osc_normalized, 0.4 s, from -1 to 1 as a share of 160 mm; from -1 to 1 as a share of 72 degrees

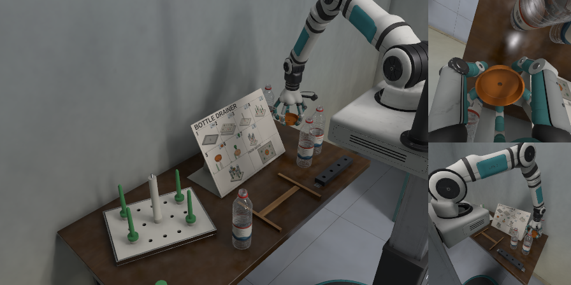R 578 -245 118, 0 0 -100, 48 88 0, 81, tips 0 -47 146, 46 -15 146, 29 39 146, -29 40 146, -46 -15 147. Base. Camera -257 1088 997, 59 -60 -54, -72 -69 -2

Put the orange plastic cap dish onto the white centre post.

[-0.068, 0.364, 0.443, 0.001, -0.001, -0.388, 0.16, 0.000, 0.000, 0.000, 0.000, 0.000, 0.000, 0.000, 0.000, 0.000, 0.000, 0.000, 0.000, 0.000, 0.000, 0.000, 0.000, 0.000, 0.000]
